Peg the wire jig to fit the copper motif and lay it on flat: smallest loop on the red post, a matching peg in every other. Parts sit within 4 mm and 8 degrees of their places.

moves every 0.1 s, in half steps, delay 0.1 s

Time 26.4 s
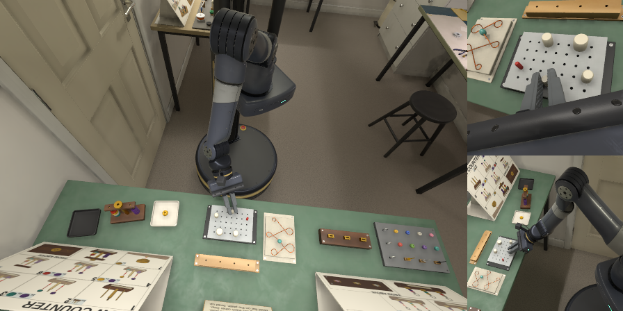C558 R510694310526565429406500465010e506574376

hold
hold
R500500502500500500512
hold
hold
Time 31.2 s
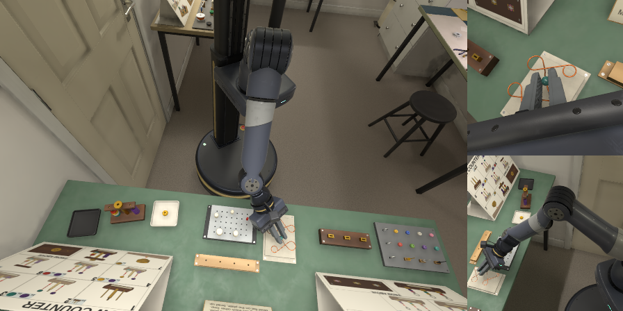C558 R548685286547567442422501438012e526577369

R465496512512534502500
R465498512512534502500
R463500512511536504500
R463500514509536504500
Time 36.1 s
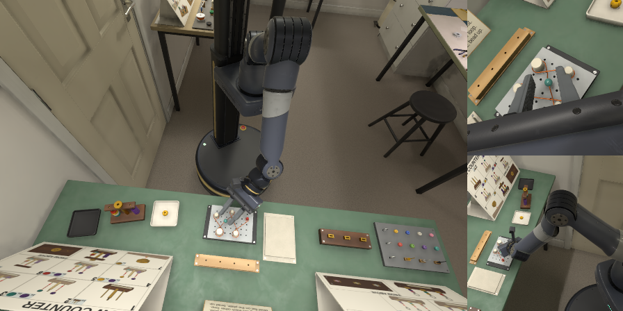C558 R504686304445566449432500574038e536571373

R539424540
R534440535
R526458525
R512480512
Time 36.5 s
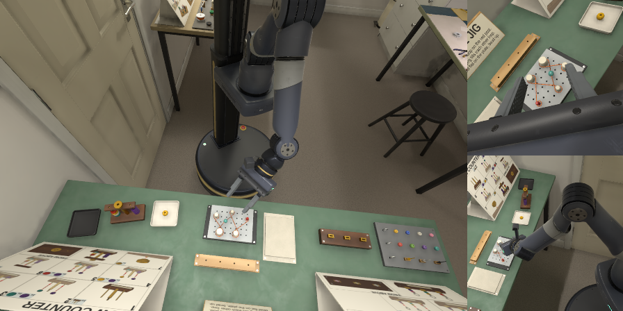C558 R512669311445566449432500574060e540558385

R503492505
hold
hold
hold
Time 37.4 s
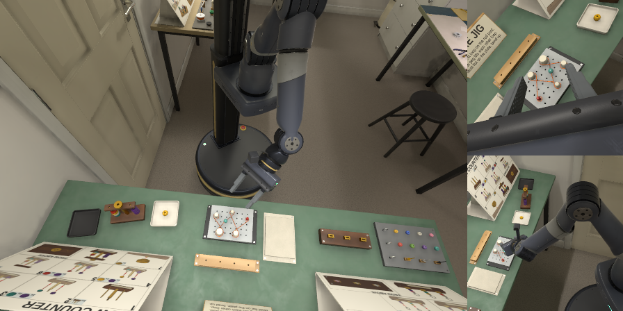C558 R513667312444566449433500574060e541556387

done
